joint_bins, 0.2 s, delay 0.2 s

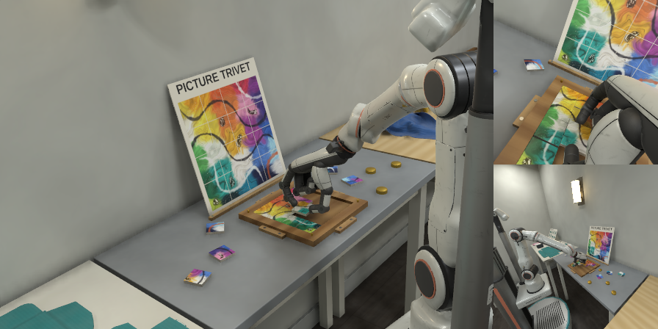R joints 26 -3 125 37 50 -76, 536 -65 849, -2 26 -97, 99 15 2, 24, tips 24 36 155, 24 98 157, 9 64 89, -14 61 80, -31 59 72. Torso joints 334. Base. Camera -380 777 1528, 74 -54 -40, -62 -78 -8

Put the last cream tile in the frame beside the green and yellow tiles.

128 128 128 128 128 128 16 128 128 128 128 128 128 128 128 128 128 128 128 128 128 128 128 128 128 128
